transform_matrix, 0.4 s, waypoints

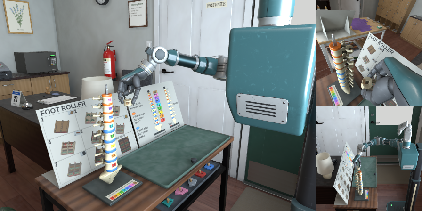R 539 18 307, -23 37 -90, 84 55 1, 14, tips 15 27 124, 15 67 125, 6 45 63, -10 42 56, -22 42 51. Base. Camera -90 606 522, 61 -75 -27, -78 -63 -1
matrix: -0.497 0.836 -0.234 0.539 0.751 0.549 0.366 0.018 0.435 0.006 -0.901 0.307; gripper: 0.014; thumb: 0.015 0.027 0.124; index: 0.015 0.067 0.125; middle: 0.006 0.045 0.063; ring: -0.010 0.042 0.056; little: -0.022 0.042 0.051
base: 0.000 0.000 0.000

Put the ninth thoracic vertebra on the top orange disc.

matrix: -0.802 0.456 -0.386 0.556 0.405 0.890 0.212 0.079 0.440 0.013 -0.898 0.407; gripper: 0.001; thumb: 0.016 0.041 0.120; index: 0.017 0.054 0.121; middle: 0.007 0.045 0.063; ring: -0.010 0.043 0.056; little: -0.022 0.042 0.050
